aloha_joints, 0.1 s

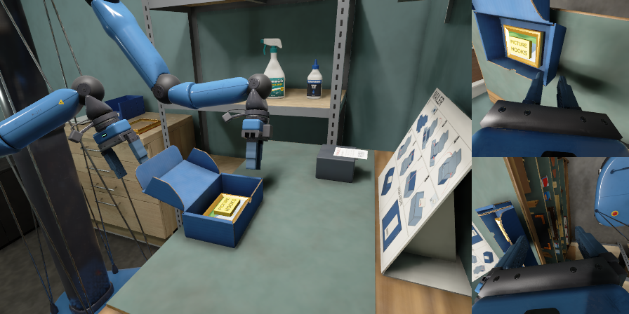R joints -45 -17 132 -16 -96 -50, 338 -49 1008, 41 1 -91, -91 -1 -41, 94. L joints 0 28 71 26 -94 4, 618 121 981, 6 -43 -90, -1 90 -44, 30. Torso joints 808. Base. Camera 888 -562 1320, -39 83 -39, 91 41 -5
[0.005, 0.491, 1.233, 0.451, -1.647, 0.073, 0.32, -0.777, -0.299, 2.295, -0.283, -1.671, -0.877, 1.00, 0.808, 0.000, 0.000, 0.000]

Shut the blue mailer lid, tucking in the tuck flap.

[0.003, 0.489, 1.239, 0.451, -1.649, 0.075, 0.32, -0.796, -0.296, 2.291, -0.296, -1.662, -0.889, 1.00, 0.808, 0.000, 0.000, 0.000]
